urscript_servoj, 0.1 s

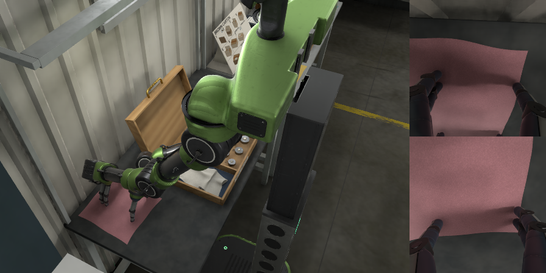R joints -39 15 63 35 -55 117, 445 139 20, 0 -1 -100, -5 -100 1, 126, tips 0 -72 145, 12 71 147, -12 71 147. L joints -3 28 43 41 -76 78, 599 126 20, 0 1 -100, -5 -100 -1, 126, tips 0 72 145, 12 -71 146, -12 -71 147. Torso joints 812. Base. Camera -180 788 1357, 31 -62 -73, -89 -45 0
servoj([-0.6820, 0.2642, 1.0994, 0.6125, -0.9532, 2.0466]) # right
rq_move(0) # right
set_thumb([0.000, -0.072, 0.145]) # right
set_index([0.012, 0.071, 0.147]) # right
set_middle([-0.012, 0.071, 0.147]) # right
servoj([-0.0494, 0.4900, 0.7517, 0.7186, -1.3207, 1.3538]) # left
rq_move(1) # left
set_thumb([0.000, 0.072, 0.145]) # left
set_index([0.012, -0.071, 0.146]) # left
set_middle([-0.012, -0.071, 0.147]) # left
set_torso([0.812])
set_base([0.000, 0.000, 0.0000])

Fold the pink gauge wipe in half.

servoj([-0.6794, 0.2634, 1.0920, 0.6167, -0.9480, 2.0383]) # right
set_thumb([0.000, -0.072, 0.146]) # right
set_index([0.012, 0.070, 0.147]) # right
servoj([-0.0492, 0.4958, 0.7300, 0.7302, -1.3082, 1.3385]) # left
rq_move(0) # left
set_middle([-0.012, -0.071, 0.146]) # left
set_base([0.000, 0.000, -0.0001])
